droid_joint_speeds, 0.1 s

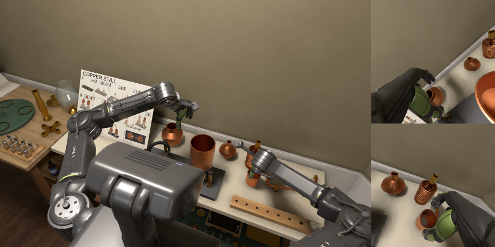R joints 95 45 -102 106 -127 68 -88, 556 -175 89, 5 16 -99, 95 -30 0, 64, tips 14 7 124, 23 87 125, 7 86 125, -10 40 66, -21 39 59. L joints 93 37 -74 94 65 -85 49, 573 147 224, 0 1 -100, -100 9 0, 67, tips 15 -6 124, 24 -87 125, 6 -89 125, -10 -40 66, -21 -39 60. Torso joints 411. Base. Camera -141 -159 909, 69 29 -67, 39 -92 1

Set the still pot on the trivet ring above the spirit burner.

[0.00, 0.00, 0.00, 0.00, 0.01, 0.00, 0.00, 0.33, 0.000, 0.000, 0.000, 0.000, 0.000, 0.000, 0.000, 0.000, 0.000, 0.000, 0.000, 0.000, 0.000, 0.000, 0.000, -0.25, 0.16, 0.01, -0.43, -0.13, 0.39, -0.26, 0.32, 0.000, 0.000, 0.000, 0.000, 0.000, 0.000, 0.000, 0.000, 0.000, 0.000, 0.000, 0.000, 0.000, 0.000, 0.000, -0.002, 0.000, 0.000, 0.00]
